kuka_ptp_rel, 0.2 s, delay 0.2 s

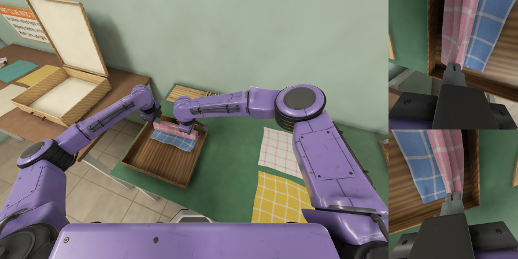R joints 100 5 62 82 -67 -78 30, 528 21 95, 21 -7 -97, 91 -34 22, 3. L joints 64 41 110 88 -86 -96 -38, 592 193 94, 21 -7 -97, -91 34 -22, 2. Torso joints 757. Base. Head 0 55. Camera 122 0 682, 57 0 -82, 0 -100 0

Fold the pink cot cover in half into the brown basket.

R: PTP_REL {A1 0.64, A2 -5.18, A3 -3.83, A4 2.25, A5 -5.57, A6 -1.04, A7 10.34}
R: GRIP(3.9)
L: PTP_REL {A1 -5.23, A2 5.13, A3 -0.01, A4 5.90, A5 -10.66, A6 10.64, A7 1.01}
L: GRIP(3.6)
